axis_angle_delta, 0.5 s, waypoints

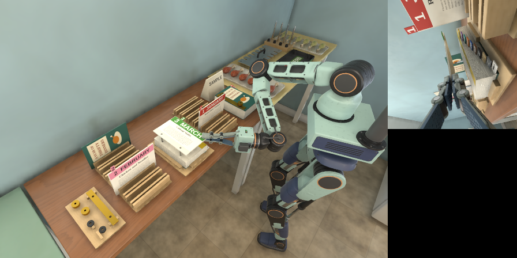R 477 231 88, 96 28 0, 0 0 -100, 3. Base. Camera 317 851 744, 24 -68 -69, -94 -35 2

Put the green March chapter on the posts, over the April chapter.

position: 0.0 0.0 -1.4; rotation: -0.91 0.37 -0.20 1.0; gripper: 0.0
base: 0.0 0.0 0.0
